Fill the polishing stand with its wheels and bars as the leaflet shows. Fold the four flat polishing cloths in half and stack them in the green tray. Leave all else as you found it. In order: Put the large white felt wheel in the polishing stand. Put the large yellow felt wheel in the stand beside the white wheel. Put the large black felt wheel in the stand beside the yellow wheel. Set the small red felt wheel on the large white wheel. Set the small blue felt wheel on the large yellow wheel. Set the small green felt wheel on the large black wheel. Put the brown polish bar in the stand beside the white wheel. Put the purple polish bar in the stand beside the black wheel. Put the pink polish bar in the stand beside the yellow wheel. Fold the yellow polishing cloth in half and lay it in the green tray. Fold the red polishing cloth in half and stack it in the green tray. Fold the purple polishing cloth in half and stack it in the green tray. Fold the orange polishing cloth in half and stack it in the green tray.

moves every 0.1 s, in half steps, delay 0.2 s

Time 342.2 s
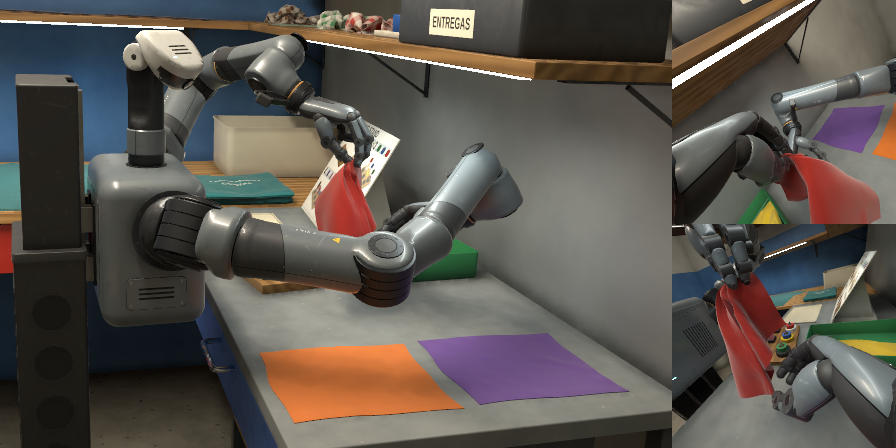C513 R528600632428564472464500593017t518532621i525566624m506566623r487540565e520587555 L509562642533594493408534521000t517452620i525438625m506438622r486457557e424535726

R481504492
R481498494500500500500
R483496494
R484496496
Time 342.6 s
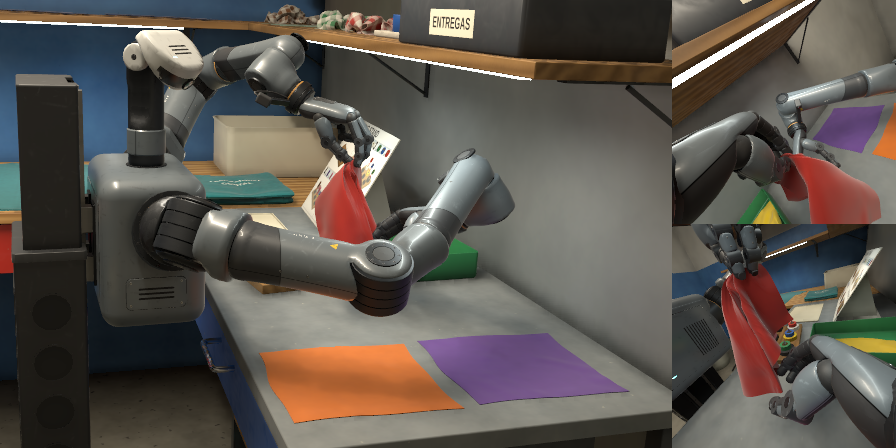C513 R524601630428564473465499594031t517523623i526571625m506571625r487540567e519589550 L509562642533594493408534521000t517452620i525438625m506438622r486457557e424535726

R488496497
R492496497
hold
hold
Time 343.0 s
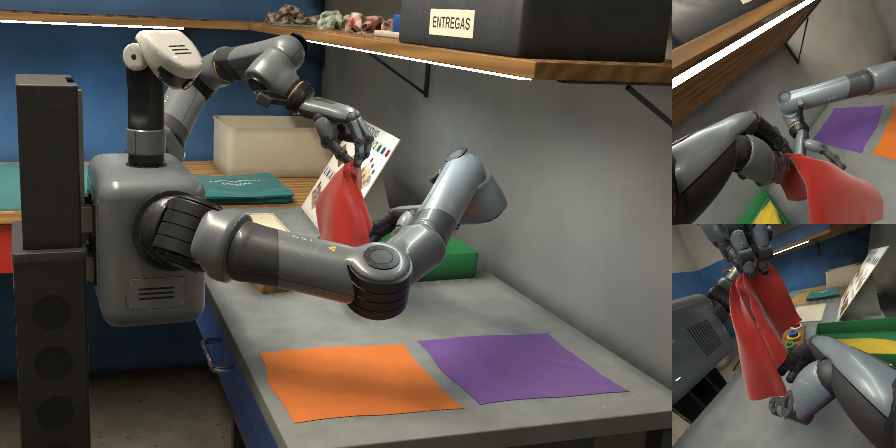C513 R520601629428564473465500593032t517523623i526571625m506571625r487540567e519590548 L509562642533594493408534521000t517452620i525438625m506438622r486457557e424535726

hold
hold
R496500498504506502500t500505500i500495500m500495500
R493502495510512503500
R491504493512514503500i500495500m500495500
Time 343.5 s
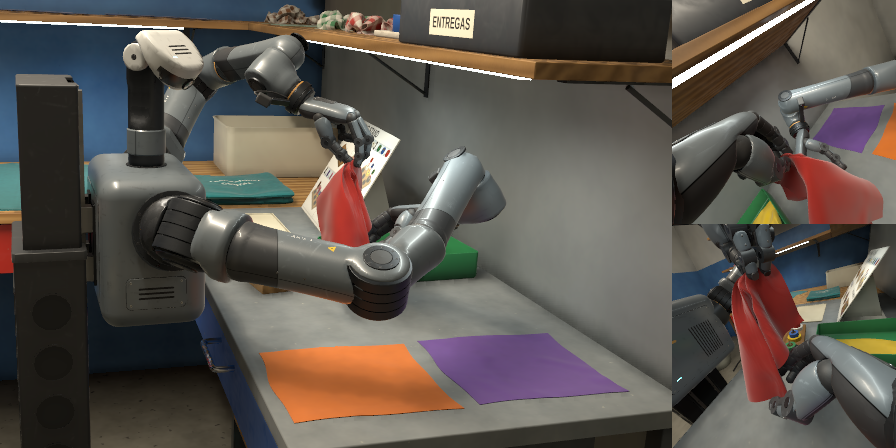C513 R520600629428564473465499594031t517523623i526571625m506571625r487540567e519590547 L509562642533594493408534521000t517452620i525438625m506438622r486457557e424535726

R493504493511514505500t500504500i500495500m500495500
R495502495507512505500i500495500m500495500
R496502498506508503500t500503500i500495500m500495500
R496502500504504500500t500503500i499495500m500495500
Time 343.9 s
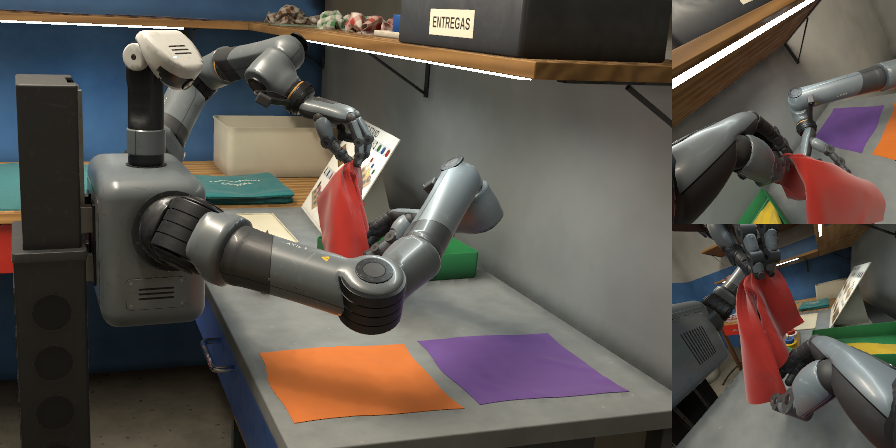C513 R518601628424563486475491596019t517529623i525565625m506564625r487540567e516592540 L509562642533594493408534521000t517452620i525438625m506438622r486457557e424535726

Rt500504500i499495500m500495500
Rt500504500i499494500m500495500
Rt500504500i499494500m500495500
Rt500504500i499494500m500495500
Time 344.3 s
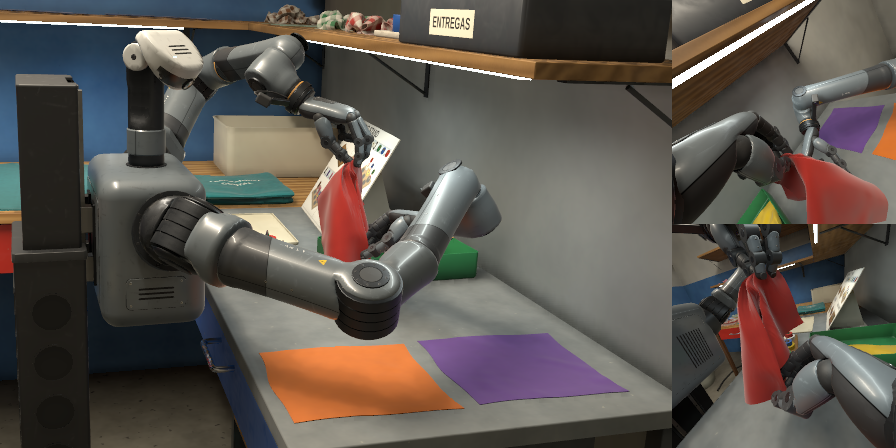C513 R517601628423563490478489597009t517532623i525559625m506558625r487540567e515593538 L509562642533594493408534521000t517452620i525438625m506438622r486457557e424535726

Rt500504500i499494500m500495500
Rt500504500i499494499m500495500
Rt500505500i499494499m500494500
Rt500507499
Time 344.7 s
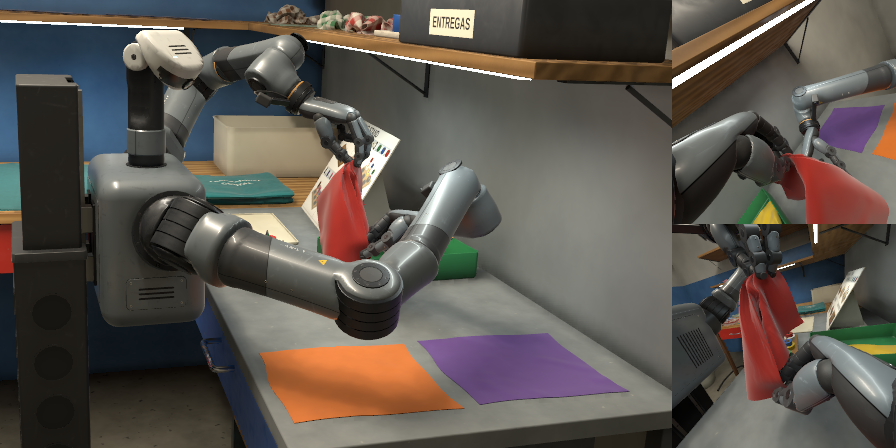C513 R517601628423563490478489597001t517535624i524553626m506553625r487540567e515593538 L509562642533594493408534521000t517452620i525438625m506438622r486457557e424535726

Rt501509497i499494498m500496497
Rt502523492i499488495m500489494r500500498
Rt504535485i499482492m500484490r500500497
Rt505537483i498480491m500483490
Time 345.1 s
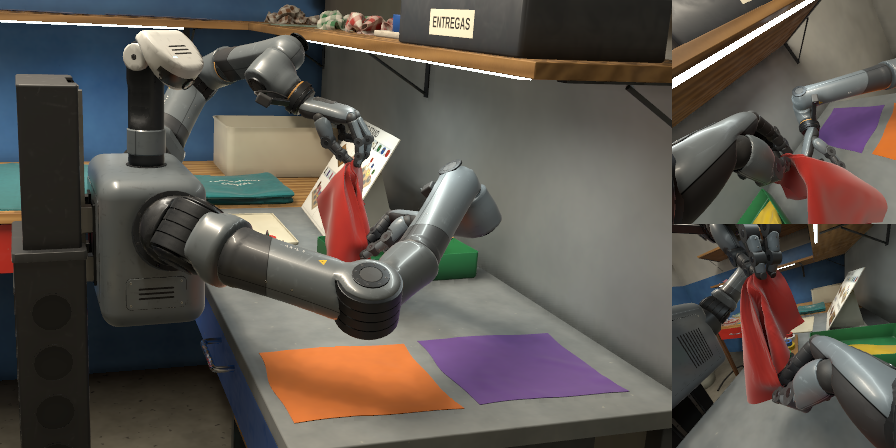C513 R517601628423563490478489597000t516535625i524551625m506550625r487540567e515593538 L509562642533594493408534521000t517452620i525438625m506438622r486457557e424535726

Rr500500497
Rr500500497
hold
Rr500500497
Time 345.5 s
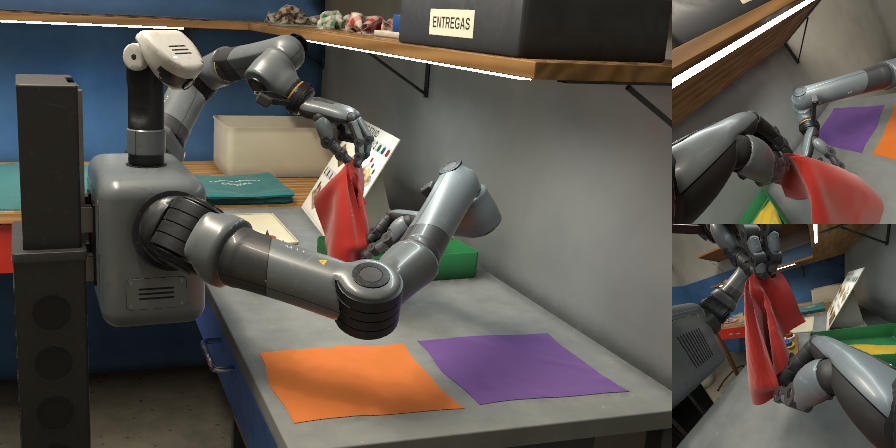C513 R517601628423563490478489597000t515536624i524550625m506549625r487540563e515593538 L509562642533594493408534521000t517452620i525438625m506438622r486457557e424535726

hold
Rr500500497
Rr500501497
hold
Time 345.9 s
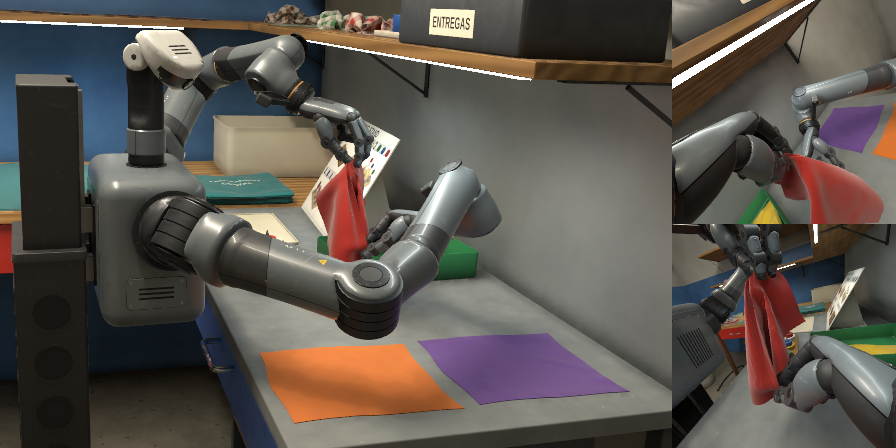C513 R517601628423563490478489597000t515536624i524550625m506549625r487540560e515593538 L509562642533594493408534521000t517452620i525438625m506438622r486457557e424535726

hold
Rr500501499
Rr500502499
hold
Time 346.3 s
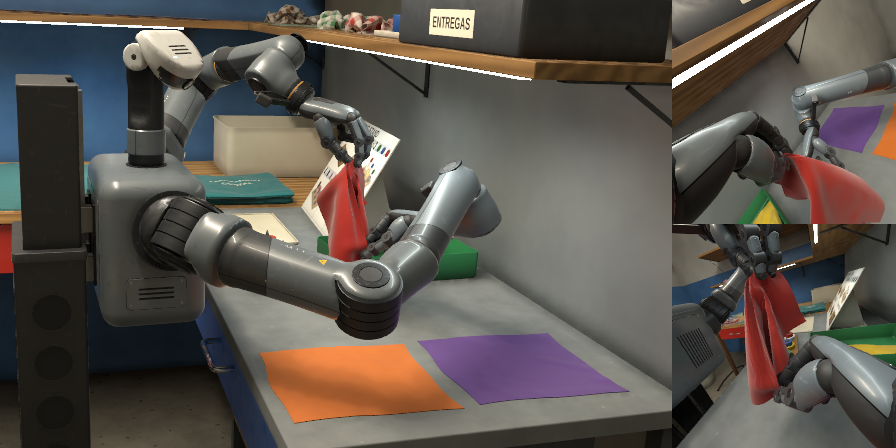C513 R517601628423563490478489597000t515536624i524550625m506549625r487541557e515593538 L509562642533594493408534521000t517452620i525438625m506438622r486457557e424535726

hold
R502498496500504498500 L500498504500498500500
R507494495501508494500 L499498506500492500500
R509492493503512490500e493484477 L499500508502488500500
R511490493503514490500 L501500510502486500500
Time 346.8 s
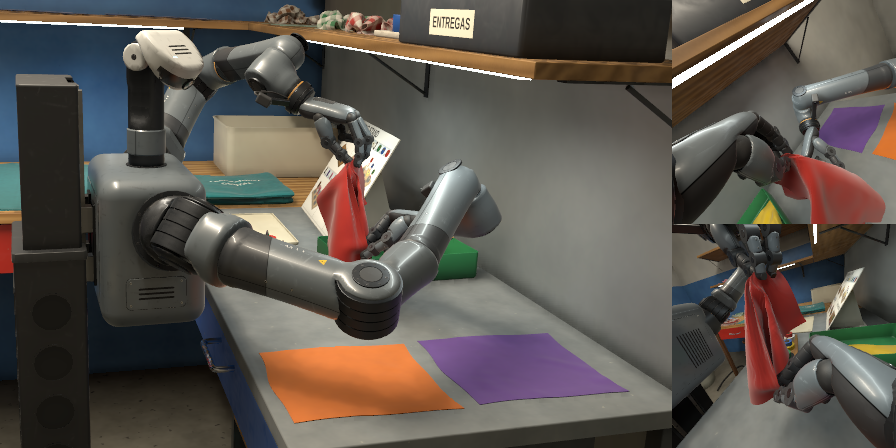C513 R518601628423563490479489597000t515536624i524550625m506549625r486543556e515593537 L509562642533594493408534521000t517452620i525438625m506438622r486457557e424535726

R513488491501516488500 L501502512502484502500
R515488494502516486500 L500504514502482502500
R515488494502516486500 L500504514502482502500
R515488496502518486500 L500504514502482502500
